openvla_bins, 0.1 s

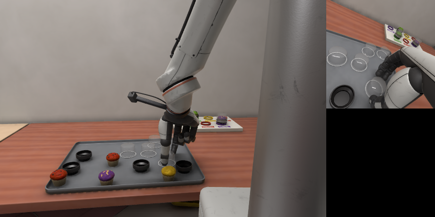R 15 146 722, -12 94 31, 24 -28 93, 54, tips 22 29 176, 34 104 178, 9 104 178, -14 57 94, -30 56 84. Base. Camera 1143, 0 -97 -22

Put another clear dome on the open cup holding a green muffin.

128 128 128 128 128 128 92 128 131 128 128 125 128 128 124 128 128 128 128 128 128 128 128 128 128
